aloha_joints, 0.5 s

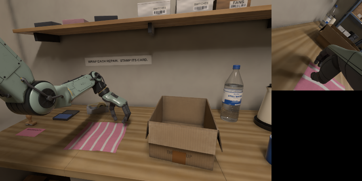R joints 2 26 67 -37 -90 85, 660 -139 49, 0 0 -100, 4 -100 0, 34, tips 19 30 149, 27 82 150, 5 83 150, -16 83 145. Torso joints 829. Camera -28 -381 417, 94 20 -28, 19 -98 -5
[0.031, 0.456, 1.174, -0.644, -1.578, 1.481, 0.29, 0.019, 0.030, 0.149, 0.027, 0.082, 0.150, 0.005, 0.083, 0.150, -0.016, 0.083, 0.145, 0.829]

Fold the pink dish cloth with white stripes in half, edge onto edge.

[0.037, 0.474, 1.111, -0.645, -1.542, 1.509, 0.30, 0.019, 0.030, 0.149, 0.027, 0.083, 0.150, 0.005, 0.083, 0.149, -0.016, 0.083, 0.145, 0.829]
